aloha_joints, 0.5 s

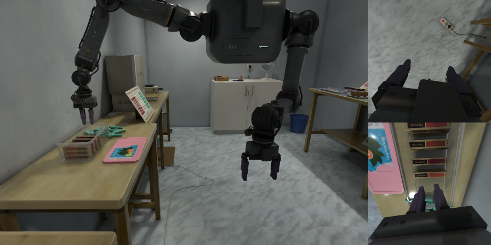R joints -21 114 -83 89 15 23 -89, 37 -745 126, 0 0 -100, 14 -99 0, 25. L joints 8 -6 -38 86 -1 -96 40, 390 -38 14, 0 0 -100, 0 -100 0, 94. Torso joints 440. Base. Camera 1020 -326 408, -96 4 -29, 5 100 -1
[0.132, -0.109, -0.667, 1.508, -0.021, -1.679, 0.695, 1.00, -0.364, 1.994, -1.440, 1.561, 0.269, 0.402, -1.552, 0.26, 0.440, 0.000, 0.000, 0.000]

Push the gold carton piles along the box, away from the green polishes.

[0.132, -0.108, -0.668, 1.508, -0.020, -1.679, 0.696, 1.00, -0.325, 1.979, -1.486, 1.554, 0.272, 0.401, -1.425, 0.26, 0.440, 0.000, 0.000, 0.000]
